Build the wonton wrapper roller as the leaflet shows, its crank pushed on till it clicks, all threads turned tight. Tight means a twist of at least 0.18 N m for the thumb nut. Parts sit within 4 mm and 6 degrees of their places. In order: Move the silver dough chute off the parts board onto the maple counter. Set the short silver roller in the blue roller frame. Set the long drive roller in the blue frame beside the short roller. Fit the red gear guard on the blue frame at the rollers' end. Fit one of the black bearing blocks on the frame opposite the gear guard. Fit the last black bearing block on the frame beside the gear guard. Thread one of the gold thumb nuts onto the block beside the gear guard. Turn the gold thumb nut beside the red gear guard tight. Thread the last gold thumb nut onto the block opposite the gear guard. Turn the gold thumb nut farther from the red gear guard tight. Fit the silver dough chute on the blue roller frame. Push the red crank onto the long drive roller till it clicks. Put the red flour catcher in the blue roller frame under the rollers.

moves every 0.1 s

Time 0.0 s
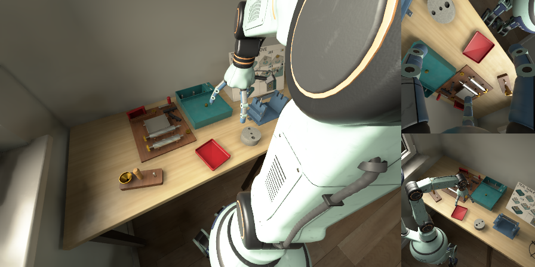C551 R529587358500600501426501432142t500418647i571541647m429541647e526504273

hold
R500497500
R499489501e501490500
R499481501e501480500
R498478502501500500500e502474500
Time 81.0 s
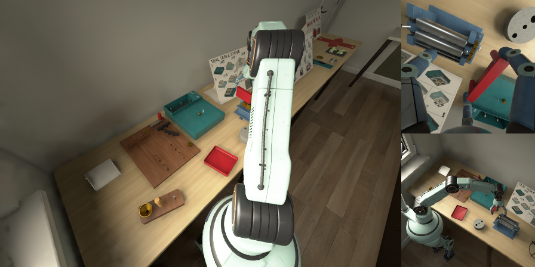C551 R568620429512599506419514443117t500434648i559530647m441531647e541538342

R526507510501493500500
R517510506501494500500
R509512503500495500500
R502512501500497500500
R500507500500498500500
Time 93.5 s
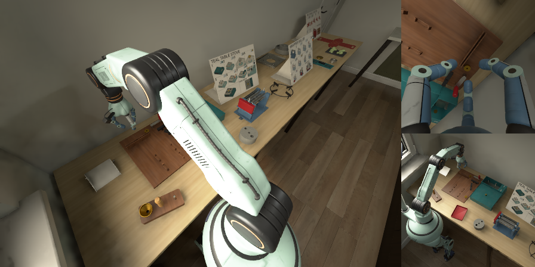C551 R413630373500600500428500569044t500470647i526515646m474515646e476541319

R496501499500504501500
hold
hold
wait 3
R501500500
hold
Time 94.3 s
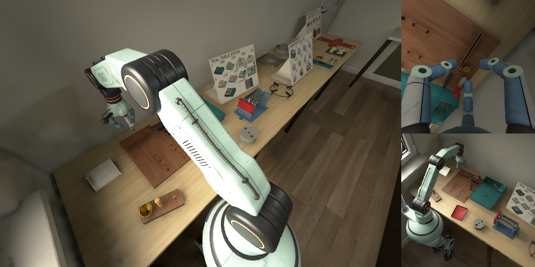C551 R412630373499600500431499572044t500470647i526515646m474515646e475541319

hold
hold
B500498500
B500493500
B500487500
B501481500
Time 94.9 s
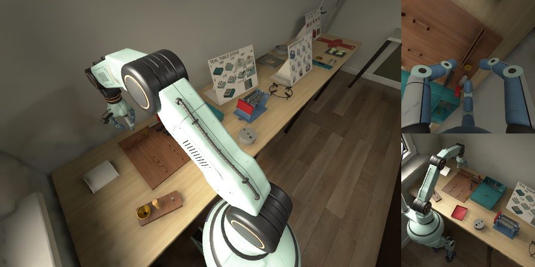C550 R412630373499600501431499572044t500470647i526515646m474515646e475541319

B501476500
B501471500
B501468500
B501466500
B501465500
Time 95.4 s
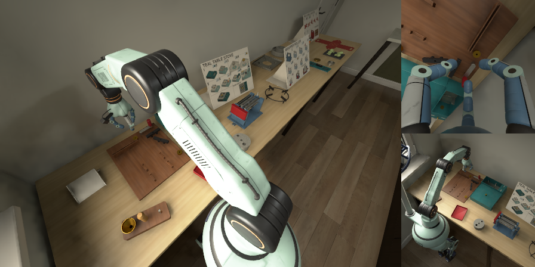C551 R412630373499600500431499572044t500470647i526515646m474515646e474541318

B501465500
B501466500
B501468500
B501471500
B500475500
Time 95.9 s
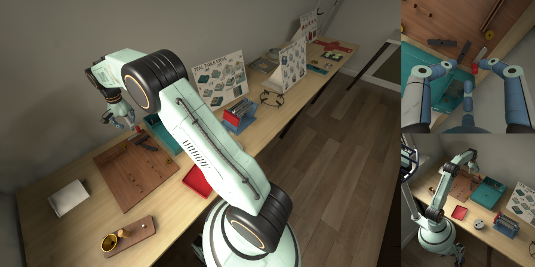C551 R412630373499600500431499572044t500470647i526515646m474515646e474541318

B500480500
B500485500
B501492500
hold
hold
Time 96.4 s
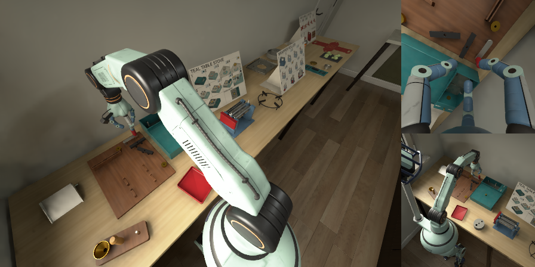C551 R412630373499600500431499572044t500470647i526515646m474515646e476541319

hold
hold
hold
hold
hold
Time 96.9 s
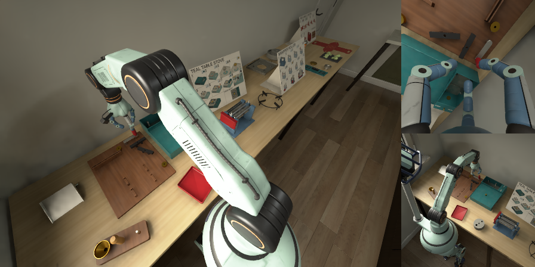C551 R412630373499600500431499572044t500470647i526515646m474515646e475541319

R500508500
R500517499
R500526499
R500531499
R501536499
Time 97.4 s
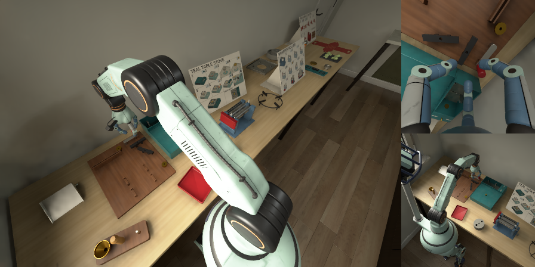C551 R412642372499600500431499572044t500470647i526515646m474515646e474545321

R501536499499500500500
R501531499
R500524500
R500519500
R500514499
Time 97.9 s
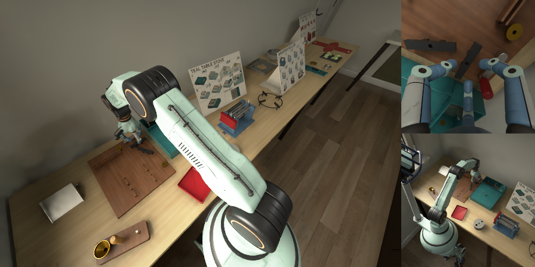C551 R412657372499600499431500572044t500470647i526515646m474515646e470551324

R500508499
hold
hold
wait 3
R499499500
hold
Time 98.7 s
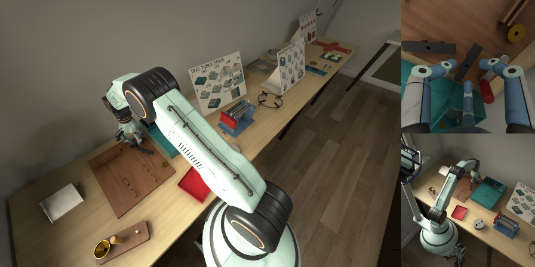C551 R412658372499600499431500572044t500470647i526515646m474515646e470552324

hold
hold
R500504500
R499507499
R499508499
R499508500500500499500
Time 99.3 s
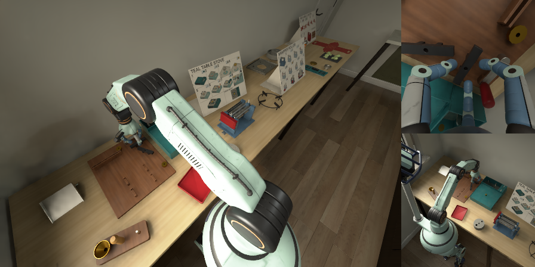C551 R411660372499600499431500572044t500470647i526515646m474515646e469554324

R500507500
R500505500
R500502500
hold
Rt500507499i495497500m504497500
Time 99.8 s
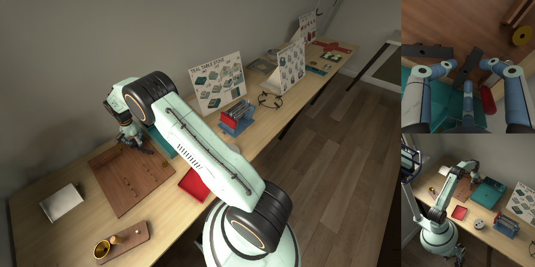C551 R411662372500600499431500572044t500470647i526515646m474515646e468555324

Rt500513499i490494500m510494500
Rt500512500i490494500
Rt500511500i490494500m510494500
Rt500501500i495497500m505497500
Rt500502498i497497498m503497498
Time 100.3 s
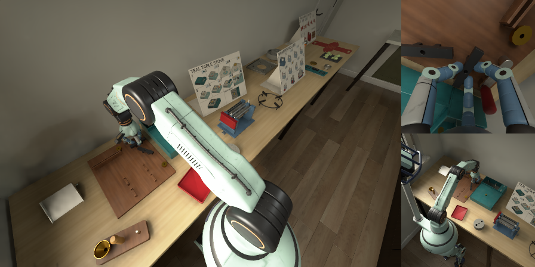C551 R411662372500600499431500572022t500481647i516510648m484510647e468555324

Rt500506496i494495495m506495495
Rt500509495i493494494m507494494
Ri494495496m505495497
Rt500509496i493494496m507495496
Rm507495497
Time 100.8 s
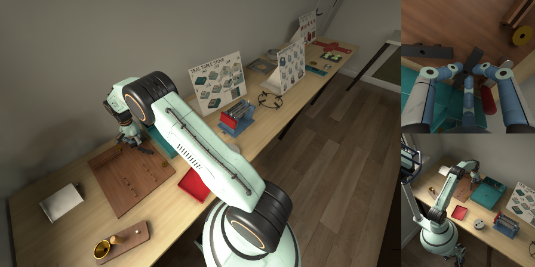C551 R411662372500600499431500572016t500481646i512509644m488509644e468555324

Rt500509497
hold
R500499500m503495498
R500494500
R500488500500499500500
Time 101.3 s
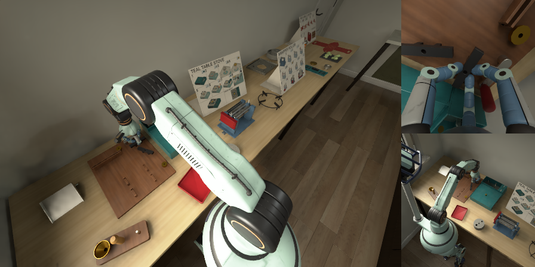C551 R411661372500600499430500572015t500481647i511509644m490509644e469555324

R500483500500498500500
R500478500500498500500
R500470500500498500500
R502462500500497500500
R508453503500494499500t500510496i496494498m502494498
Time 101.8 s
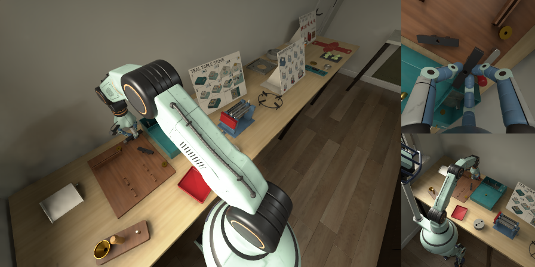C551 R412644372500600500427500568015t500481647i511509644m490509644e472547322

R517449507499491499500
R533460512499489499500
R548475517500487499500t500509496i495495497m504495497
R556488520500485499500
R558495521499485499500
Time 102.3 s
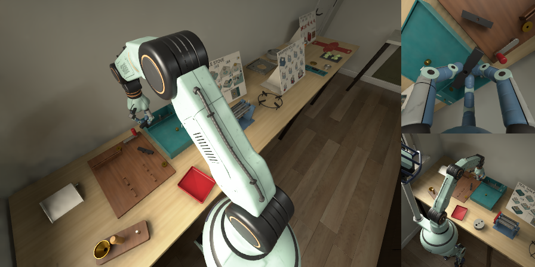C551 R435629380501600500413501549015t500482647i510509644m490509644e485533320

R558498521499485498500
R558498521500485498500
R558498520500485498500
R560498521500485499500
R560498521500485499500
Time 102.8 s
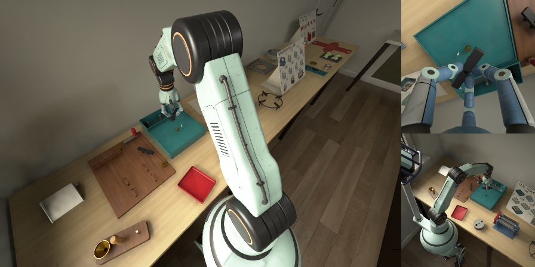C551 R464628390503600500403503525014t500482647i510509644m490509644e500527322

R558497521500486498500
R557498520500486498500
R558498521500485498500
R559497521500485499500
R559497521500485499500
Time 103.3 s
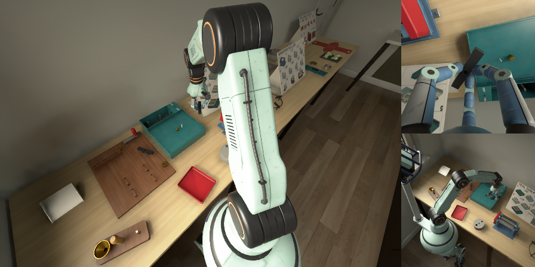C551 R499627402505600501400505495014t500482647i510509644m490509644e513525326

R558498521501485499500
R559498521501485498500
R558498520500485498500
R559498521500485498500
R559498521500485499500
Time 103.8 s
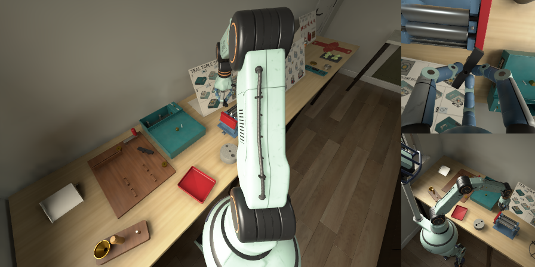C551 R532625413506600503406507467014t500482647i510509644m490509644e526527331

R557498521500485499500
R558498521501485499500
R557498520501486498500
R550499518500487498500
R540501514500489499500
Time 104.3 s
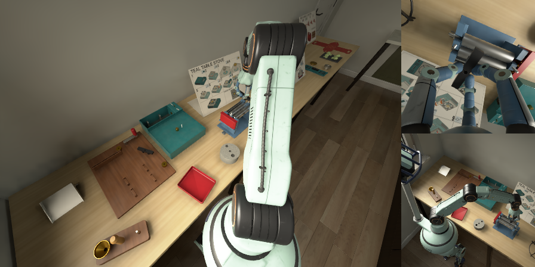C551 R561624423507600505418509444014t500482647i510509644m490509644e539534339

R530503511501491499500
R521506507501492499500
R512510504500493499500
R505511502500495499500
R500507500
